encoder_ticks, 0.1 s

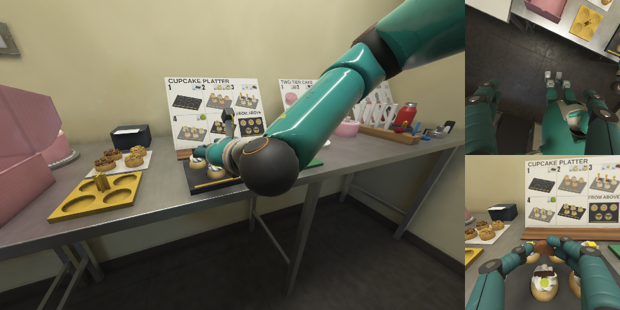R joints 71 62 -98 128 -17 -98 -152, 503 -258 89, 94 -25 -23, -25 -97 2, 25, tips 0 -22 145, 12 14 144, -12 25 147. L joints 117 73 -60 101 -58 115 -25, 382 215 412, -1 -1 -100, 0 -100 1, 126, tips 0 75 145, 12 -74 147, -12 -74 147. Torso joints 469. Base. Head -39 24. Camera 179 -59 233, 71 -58 -41, -63 -77 0
2854,2754,933,3506,1854,929,315,25,0,-22,145,12,14,144,-12,25,147,3385,2876,1369,3196,1383,3355,1758,126,0,75,145,12,-74,147,-12,-74,147,469,0,0,2048,1600,2322

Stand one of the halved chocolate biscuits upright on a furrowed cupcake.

2835,2684,848,3449,1714,824,232,10,0,-13,142,12,14,144,-12,12,143,3384,2877,1368,3196,1383,3355,1758,126,0,75,145,12,-74,147,-12,-74,147,469,0,0,2048,1601,2321
